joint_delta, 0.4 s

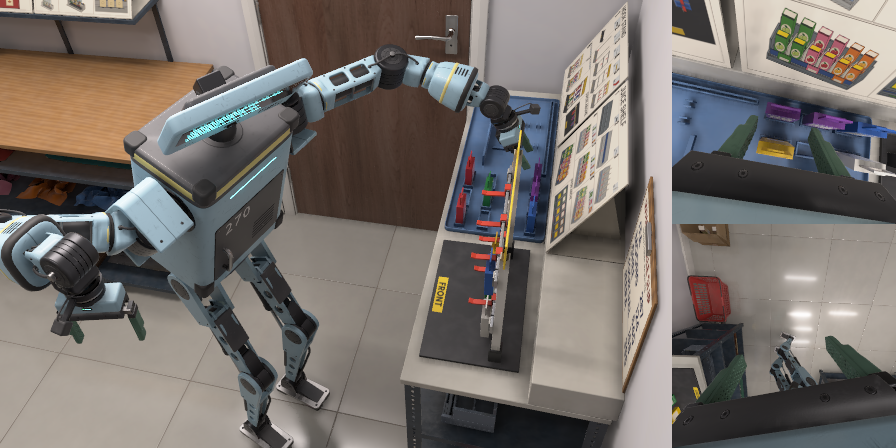R joints 61 128 -20 114 127 -103 62, 220 -508 434, 0 -1 -100, -82 -57 1, 110. L joints 113 73 -115 63 96 -43 9, 545 687 126, 47 16 -87, 32 -95 0, 70. Torso joints 472. Base. Camera 1097 -832 1448, -47 54 -70, 81 58 -10

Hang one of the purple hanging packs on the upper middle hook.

R499500500500500500500500 L484488502483510511494500
